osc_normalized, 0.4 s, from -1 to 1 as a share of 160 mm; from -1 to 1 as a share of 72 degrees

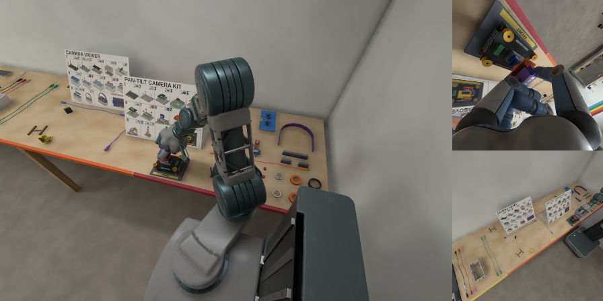R 354 -341 122, 61 3 -79, 79 4 61, 0, tips 0 21 129, 28 0 161, 0 -19 96, -26 0 161. Base. Head -74 50. Camera -40 90 749, 17 -62 -77, -96 -27 0

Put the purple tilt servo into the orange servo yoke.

[-0.021, 0.003, -0.030, 0.001, -0.058, -0.001, 1.00, 0.000, 0.000, 0.000, 0.000, 0.000, 0.000, 0.000, 0.000, 0.000, 0.000, 0.000, 0.000, 0.000, 0.000, 0.000, 0.000, 0.000]
